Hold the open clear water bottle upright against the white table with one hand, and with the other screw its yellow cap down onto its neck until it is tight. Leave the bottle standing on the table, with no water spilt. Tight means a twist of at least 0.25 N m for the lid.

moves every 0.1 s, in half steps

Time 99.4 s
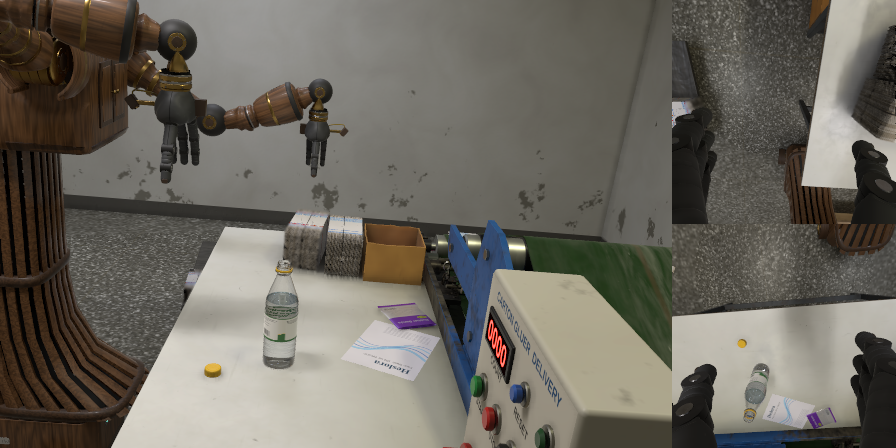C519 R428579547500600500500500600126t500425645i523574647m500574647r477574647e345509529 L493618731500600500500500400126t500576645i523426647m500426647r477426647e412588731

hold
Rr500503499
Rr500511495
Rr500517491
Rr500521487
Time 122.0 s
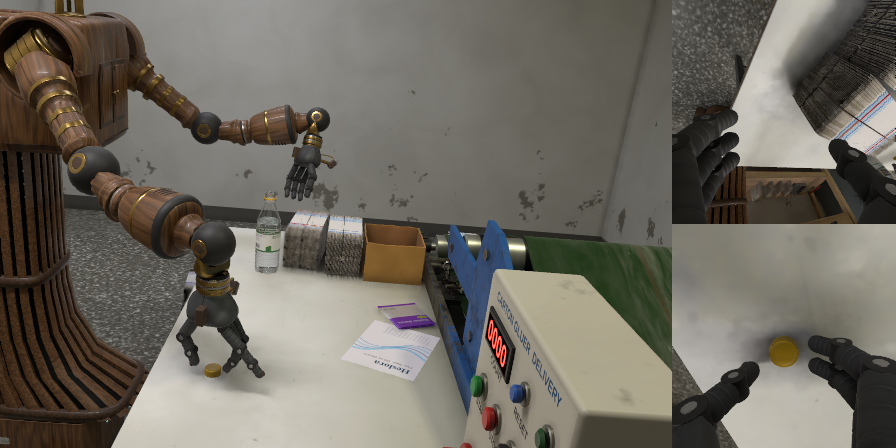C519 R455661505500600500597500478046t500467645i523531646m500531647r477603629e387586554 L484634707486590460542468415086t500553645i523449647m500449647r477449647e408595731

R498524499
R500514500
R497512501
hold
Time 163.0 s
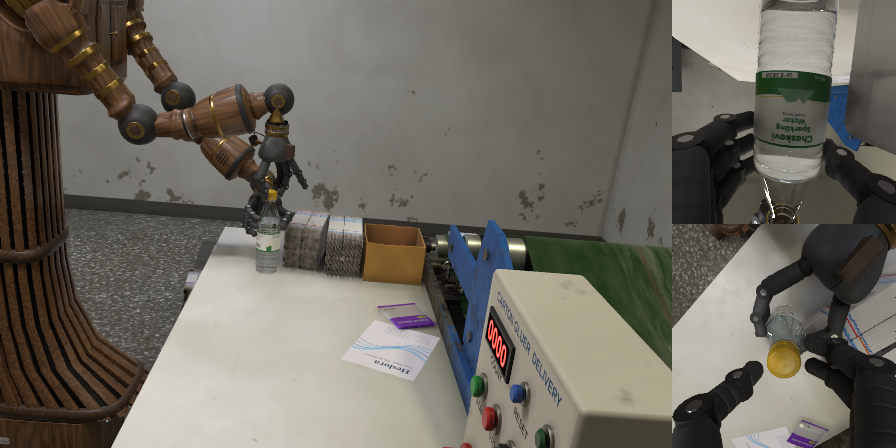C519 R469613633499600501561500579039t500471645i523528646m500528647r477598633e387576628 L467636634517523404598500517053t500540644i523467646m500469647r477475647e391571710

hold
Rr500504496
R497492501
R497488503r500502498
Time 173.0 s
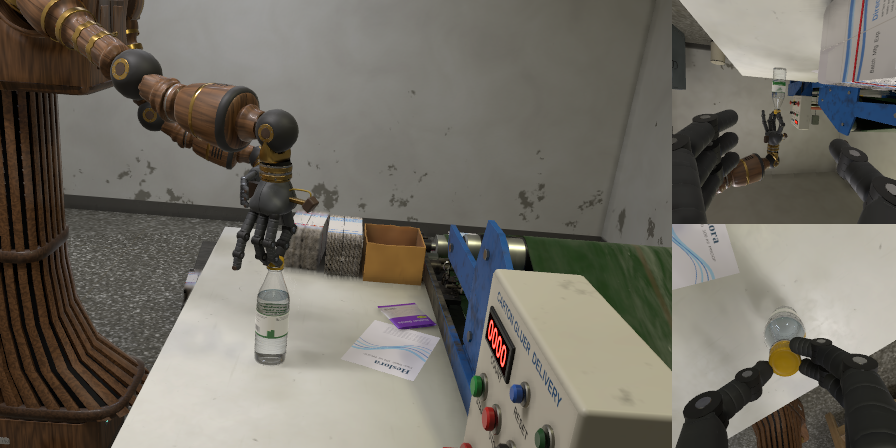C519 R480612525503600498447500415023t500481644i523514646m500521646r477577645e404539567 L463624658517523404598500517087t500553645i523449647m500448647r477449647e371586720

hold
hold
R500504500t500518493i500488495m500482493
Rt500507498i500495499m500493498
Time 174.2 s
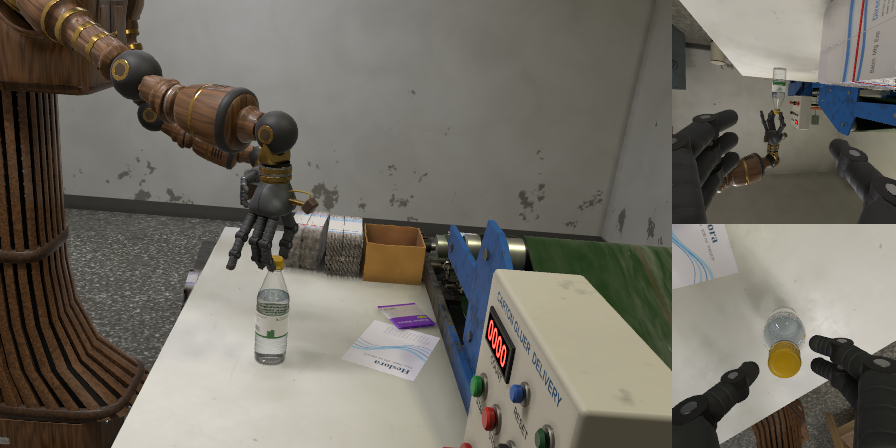C519 R480613525503600498446500416049t500466645i523532646m500533646r477594636e404540567 L463624658517523404598500517087t500553645i523449646m500448647r477449647e371586720

Rr500509493
Rr500506495
Rr500504497
hold
Rr500501499
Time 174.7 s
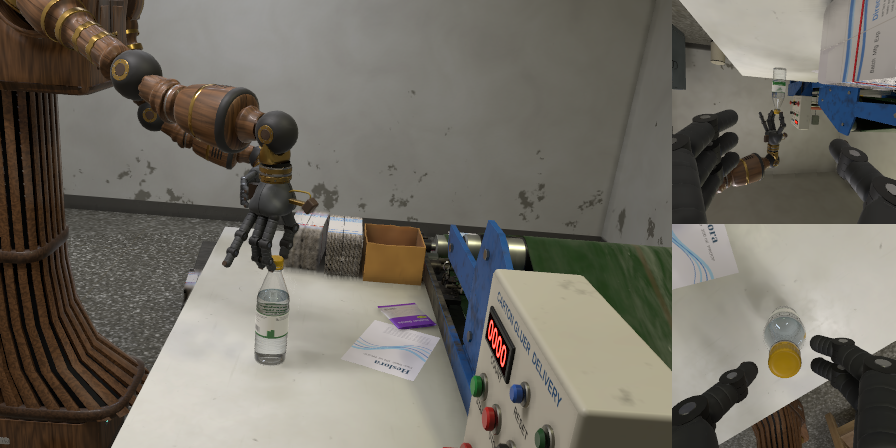C519 R480613525503600498446500416050t500466645i523533646m500533646r477603629e404540567 L463624658517523404598500517087t500553645i523449647m500448647r477449647e371586720

R500496500
R500480500
R498460499
R498440499
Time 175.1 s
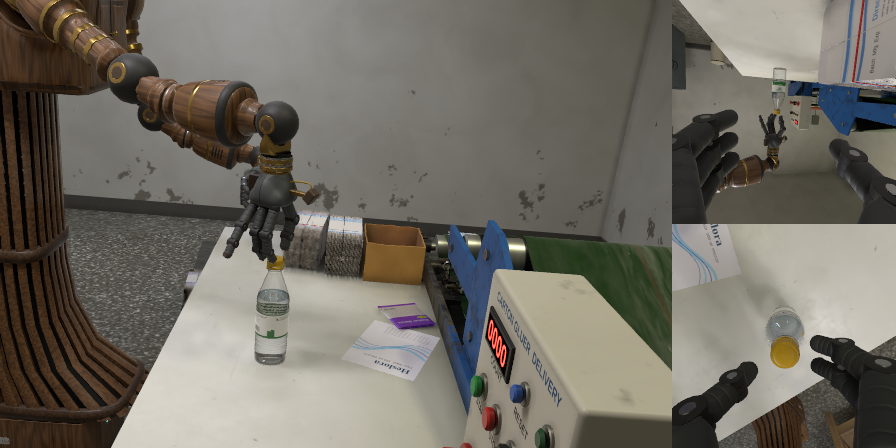C519 R480607525503600498446500416050t500466645i523533646m500533646r477602629e403541566 L463624658517523404598500517087t500553645i523449647m500448647r477449647e371586720

R498428499
R498434499
R499452502
R499472502
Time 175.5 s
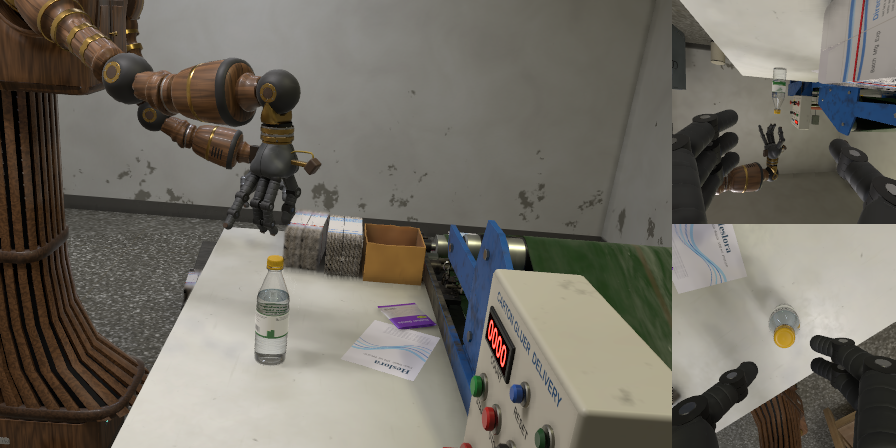C519 R480594525503600498446500416050t500466645i523533646m500533646r477602629e401541564 L463624658517523404598500517087t500553645i523449646m500448647r477449647e371586720

hold
hold
hold
hold
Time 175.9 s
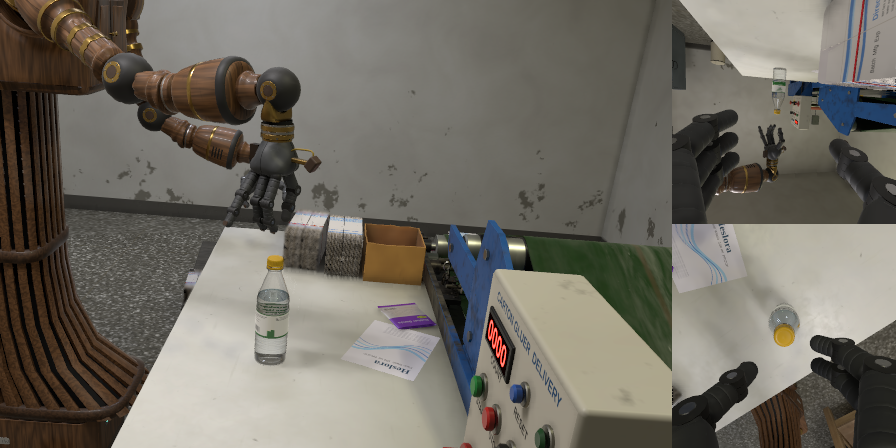C519 R480594525503600498446500416050t500466645i523533646m500533646r477602629e401541564 L463624658517523404598500517087t500553645i523449646m500448647r477449647e371586720

hold
hold
hold
hold
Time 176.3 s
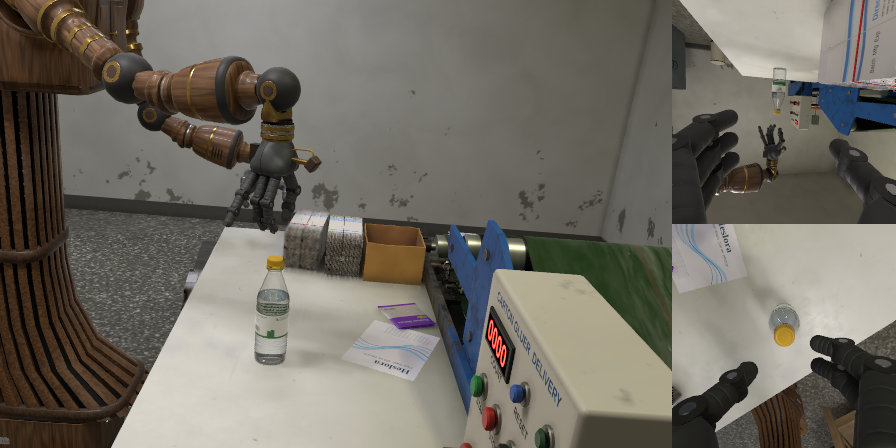C519 R480594525503600498446500416050t500466645i523533646m500533646r477602629e401541564 L463624658517523404598500517087t500553645i523449646m500448647r477449647e371586720

hold
hold
hold
hold
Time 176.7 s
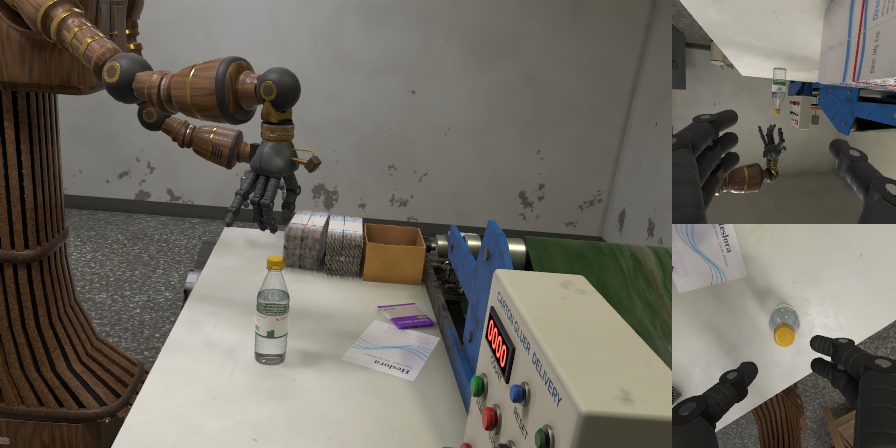C519 R480594525503600498446500416050t500466645i523533646m500533646r477602629e401541564 L463624658517523404598500517087t500553645i523449646m500448647r477449647e371586720

done
